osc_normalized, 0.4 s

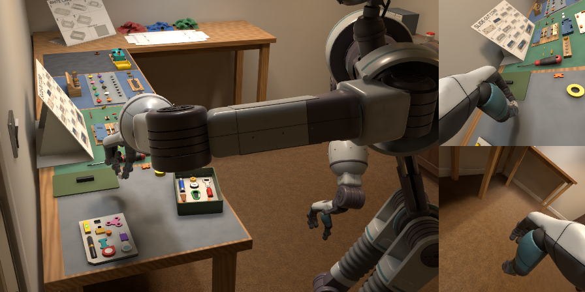R 74 -415 515, 0 -1 -100, 50 -86 1, 60, tips 21 18 153, 30 98 155, 6 98 154. L 762 -76 931, 2 2 -100, -90 44 -1, 2, tips 21 -41 153, 24 -72 155, 9 -56 79. Base. Camera 362 1173 1676, 7 -89 -45, -100 -9 2

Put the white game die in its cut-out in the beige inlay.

[0.000, 0.000, 0.000, 0.000, 0.000, 0.000, -0.01, 0.000, 0.000, 0.000, 0.000, 0.000, 0.000, 0.000, 0.000, 0.000, 0.081, 0.535, 0.002, 0.006, 0.008, -0.556, 1.00, 0.000, 0.000, 0.000, 0.000, 0.000, 0.000, 0.000, 0.000, 0.000, 0.000, 0.000, 0.000]
